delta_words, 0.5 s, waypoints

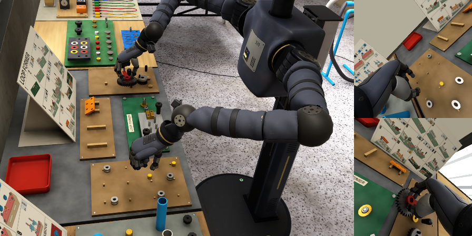R -144 803 1325, 0 100 0, -99 0 -15, 21, tips 14 28 124, 25 63 125, 6 64 125, -10 42 56, -22 42 51. L -36 779 786, 1 100 0, 100 -1 2, 19, tips 15 -23 124, 15 -71 126, 6 -44 74, -10 -41 66, -22 -39 60. Base. Camera 890, 5 60 80, 100 -8 0

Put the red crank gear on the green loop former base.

R right 56 up 1 near 58 ccw 34 close 15t505530489i497484494m499485493r500500500l500500500 L right 1 up 1 close 1t500500500i500500500m500500500r500500500l500500500 B500500500
